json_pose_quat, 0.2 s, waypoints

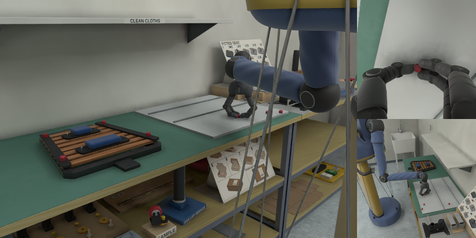R 282 -722 774, 0 0 -100, 99 -14 0, 7, tips 0 -16 158, 15 13 159, -15 13 159. Base. Camera 82 763 1199, 30 -91 -28, -95 -32 0
{"arm": {"position": [0.282, -0.722, 0.774], "rotation": [0.001, -0.754, -0.656, 0.002], "gripper": 0.007, "thumb": [0.000, -0.016, 0.158], "index": [0.015, 0.013, 0.159], "middle": [-0.015, 0.013, 0.159]}, "base": [0.000, 0.000, 0.000]}

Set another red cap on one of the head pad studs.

{"arm": {"position": [0.282, -0.722, 0.791], "gripper": 0.003, "thumb": [0.000, -0.014, 0.157], "index": [0.015, 0.011, 0.159], "middle": [-0.015, 0.011, 0.159]}}
